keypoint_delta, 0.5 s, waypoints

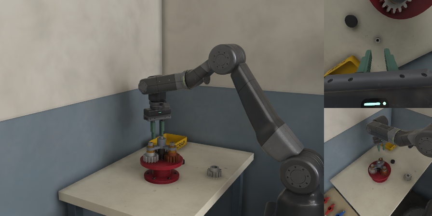R -22 423 1400, 0 100 0, -86 0 -50, 28. Base. Camera 1347, 0 21 98, 100 1 0

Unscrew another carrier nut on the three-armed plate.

R524432423504500460497500542
